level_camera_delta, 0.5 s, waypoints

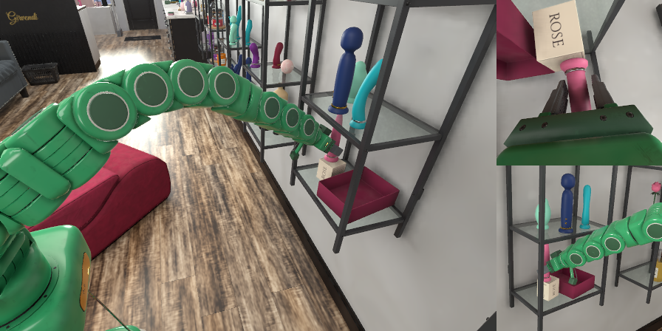R 294 508 831, 70 60 40, -49 -1 87, 46. Camera 1416, 0 57 82, 100 0 0

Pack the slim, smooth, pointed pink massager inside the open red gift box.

R500500500500499500490
